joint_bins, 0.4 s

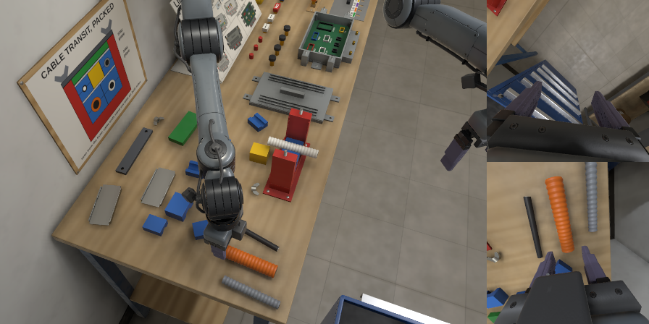R joints 26 3 6 56 -1 -82 -57, 570 -310 72, 0 -1 -100, 78 -63 0, 52. L joints 37 -7 8 72 -31 -111 27, 610 197 276, 0 0 -100, 0 100 0, 94. Torso joints 746. Base. Camera 925 -366 894, -56 15 -81, 27 96 0

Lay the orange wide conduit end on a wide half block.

139 127 129 88 139 158 117 140 128 128 128 128 128 128 128 255 128 128 128 128
